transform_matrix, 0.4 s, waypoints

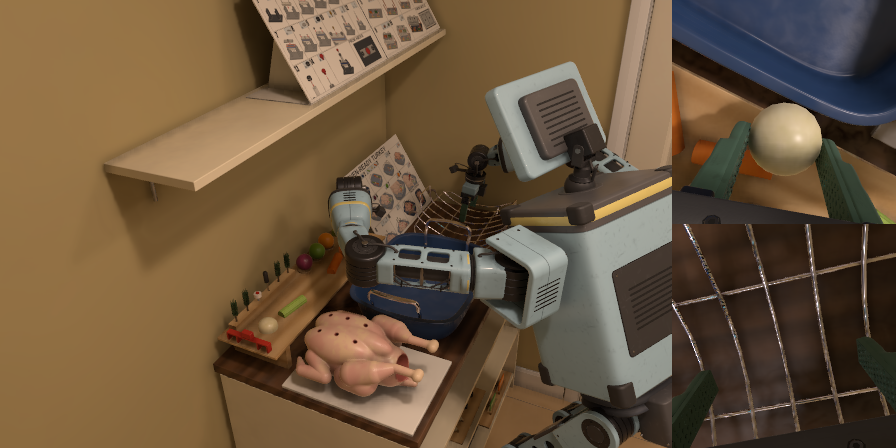R 657 -170 87, 12 7 -99, 50 -86 0, 110. L 563 363 167, 1 -1 -100, -71 71 -1, 52. Base. Camera -703 1115 1097, 76 -42 -49, -52 -85 -7
right matrix: 0.855 0.503 0.123 0.657 0.498 -0.864 0.072 -0.170 0.143 0.000 -0.990 0.087; gripper: 0.110
left matrix: -0.705 -0.709 0.009 0.563 -0.709 0.705 -0.007 0.363 -0.001 -0.012 -1.000 0.167; gripper: 0.052
base: 0.000 0.000 0.000

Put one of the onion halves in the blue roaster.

right matrix: 0.855 0.503 0.124 0.657 0.498 -0.864 0.072 -0.170 0.143 0.000 -0.990 0.087
left matrix: -0.834 -0.552 0.003 0.545 -0.552 0.834 -0.012 0.283 0.004 -0.011 -1.000 0.132; gripper: 0.050
